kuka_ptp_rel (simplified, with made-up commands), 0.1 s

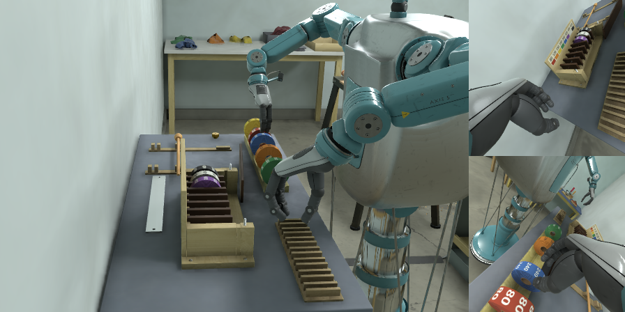R joints 11 97 -35 107 132 -59 -98, 292 -403 116, 0 0 -100, -2 100 0, 35, tips 16 22 125, 24 72 125, 7 72 125. L joints 43 110 -56 122 110 -33 -22, 350 424 204, 0 0 -100, -88 48 0, 24, tips 15 -27 124, 24 -66 125, 6 -67 126. Torso joints 383. Base. Camera 531 1236 601, -8 -94 -34, -100 8 3

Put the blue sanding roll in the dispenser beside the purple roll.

R: PTP_REL {A1 -0.33, A2 -0.92, A3 -0.19, A4 -0.60, A5 -0.71, A6 0.20, A7 -0.25}
R: GRIP(35.3)
L: GRIP(24.0)
